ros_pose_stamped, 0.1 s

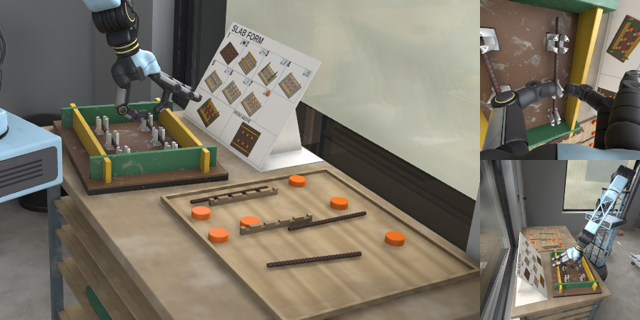R 762 327 884, 32 -15 -94, 85 -39 35, 13, tips 0 -19 158, 30 119 162, 0 17 160, -30 119 162. Camera -492 -1058 1556, 70 60 -39, 67 -74 6
pose: {position: {x: 0.7616, y: 0.3274, z: 0.8839}, orientation: {x: 0.828, y: 0.532, z: 0.096, w: 0.152}}
gripper: {position: 0.0128}
thumb: {thumb_x: 0.0000, thumb_y: -0.0190, thumb_z: 0.1575}
index: {index_x: 0.0303, index_y: 0.1188, index_z: 0.1621}
middle: {middle_x: 0.0000, middle_y: 0.0171, middle_z: 0.1600}
ring: {ring_x: -0.0303, ring_y: 0.1187, ring_z: 0.1622}

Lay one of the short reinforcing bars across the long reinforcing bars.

pose: {position: {x: 0.7661, y: 0.3237, z: 0.8667}, orientation: {x: 0.827, y: 0.531, z: 0.099, w: 0.155}}
gripper: {position: 0.0157}
thumb: {thumb_x: 0.0000, thumb_y: -0.0210, thumb_z: 0.1575}
index: {index_x: 0.0303, index_y: 0.1244, index_z: 0.1565}
middle: {middle_x: 0.0000, middle_y: 0.0178, middle_z: 0.1598}
ring: {ring_x: -0.0303, ring_y: 0.1243, ring_z: 0.1566}
